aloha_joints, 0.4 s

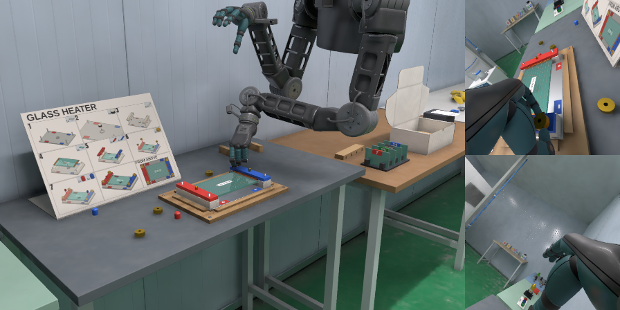R joints 10 6 -27 141 28 -64 -6, 419 41 449, 46 54 -70, 44 54 71, 96, tips 15 -12 123, 21 106 124, 4 106 125, -13 107 122. L joints 6 5 -48 97 -29 -105 98, 401 70 48, 0 0 -100, -54 -84 0, 13, tips 17 -27 106, 17 -67 108, 6 -43 74, -10 -40 66. Torso joints 527. Base. Camera 746 1420 546, -22 -92 -31, -97 24 0
[0.111, 0.084, -0.839, 1.687, -0.502, -1.840, 1.719, 0.14, 0.017, -0.027, 0.106, 0.017, -0.067, 0.108, 0.006, -0.043, 0.074, -0.010, -0.040, 0.066, 0.177, 0.108, -0.477, 2.466, 0.484, -1.121, -0.102, 1.00, 0.015, -0.012, 0.123, 0.021, 0.106, 0.124, 0.004, 0.106, 0.125, -0.013, 0.107, 0.122, 0.527, 0.000, 0.000, 0.000]

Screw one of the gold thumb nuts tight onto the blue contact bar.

[0.111, 0.198, -0.891, 1.785, -0.439, -1.715, 1.549, 0.00, 0.019, -0.048, 0.096, 0.021, -0.047, 0.097, 0.006, -0.043, 0.071, -0.010, -0.040, 0.063, 0.178, 0.107, -0.478, 2.464, 0.483, -1.120, -0.102, 1.00, 0.015, -0.012, 0.123, 0.021, 0.106, 0.124, 0.004, 0.106, 0.125, -0.013, 0.107, 0.122, 0.527, 0.000, 0.000, 0.000]
